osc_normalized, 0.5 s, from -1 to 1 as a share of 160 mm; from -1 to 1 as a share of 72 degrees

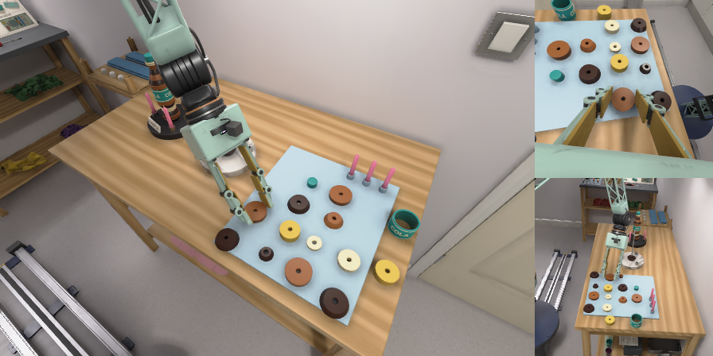R 638 -66 40, -14 -53 -84, -96 26 0, 57. Camera 365 -294 567, 53 36 -76, 53 -85 -3

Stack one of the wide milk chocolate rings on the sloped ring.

[0.004, 0.006, 0.155, 0.000, 0.000, 0.000, 0.43]
